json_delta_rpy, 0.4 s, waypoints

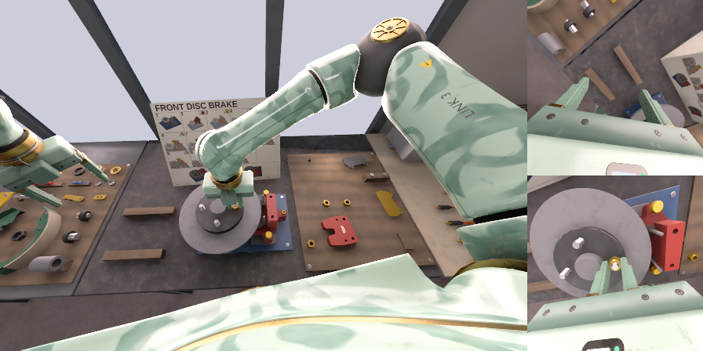R 361 17 131, 0 0 -100, -15 -99 0, 20. L 430 368 220, 0 0 -100, 53 -85 0, 89. Base. Head -12 54. Camera 124 -15 577, 57 -12 -81, -21 -98 0

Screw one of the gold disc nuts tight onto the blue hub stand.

{"right": {"position": {"x": -2.7, "y": 0.3, "z": -1.3}, "rotation": {"roll": 0.0, "pitch": 0.3, "yaw": -22.0}, "grip": 0.00}, "left": {"position": {"x": -0.6, "y": -0.6, "z": -0.4}, "rotation": {"roll": 0.0, "pitch": 0.0, "yaw": -0.9}}, "base": {"forward": 0.0, "left": 0.1, "turn_left": 0.0}}
